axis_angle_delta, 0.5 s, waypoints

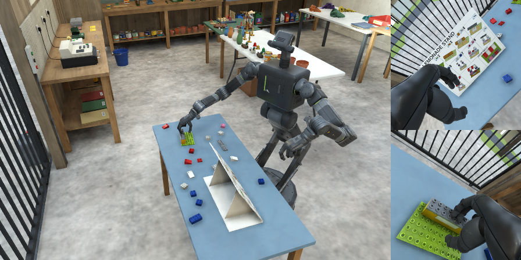R 490 -401 64, 1 -1 -100, 85 -52 1, 38, tips 15 19 124, 23 73 124, 6 72 124, -10 40 66, -21 39 60. L 420 424 313, 0 0 -100, -82 57 0, 47, tips 15 -15 124, 24 -78 125, 7 -77 125, -10 -40 66, -21 -39 59. Base. Camera 1476 1058 1260, -49 -67 -56, -79 61 -3

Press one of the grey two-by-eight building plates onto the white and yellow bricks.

right position: -0.2 0.0 1.5; rotation: 0.58 0.79 0.19 0.8; gripper: 5.4; thumb: 0.0 -0.3 0.0; index: 0.1 1.1 0.2; middle: 0.0 1.4 0.2; ring: 0.0 0.0 0.0; little: 0.0 0.0 0.1
left position: 0.4 -0.2 0.0; rotation: 0.74 0.67 0.00 0.2; gripper: 4.7; thumb: 0.0 0.0 0.0; index: 0.0 0.0 0.0; middle: 0.0 0.0 0.0; little: 0.0 0.0 0.0
base: 0.0 0.0 0.0
